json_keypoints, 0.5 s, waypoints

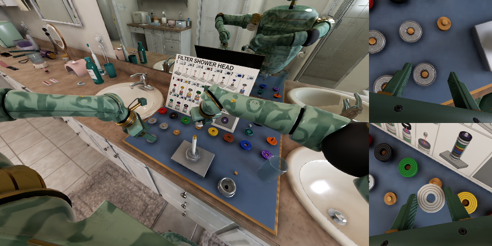R 562 142 92, 38 29 -88, 61 -79 0, 47. L 420 321 68, 38 -29 -88, -59 -81 1, 64. Base. Camera 157 34 493, 64 29 -71, 42 -91 0
{"right": {"points": [517.0, 106.9, 197.5, 541.9, 168.3, 92.0, 582.8, 115.3, 92.1]}, "left": {"points": [375.0, 356.2, 173.0, 395.6, 287.6, 68.0, 445.3, 355.2, 67.1]}, "base": [0.0, 0.0, 0.000]}

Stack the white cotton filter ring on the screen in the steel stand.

{"right": {"points": [382.4, 59.5, 303.6, 412.0, 117.0, 198.0, 446.5, 66.6, 197.8]}, "left": {"points": [374.9, 356.2, 173.0, 395.5, 287.7, 67.9, 445.2, 355.3, 67.1]}}
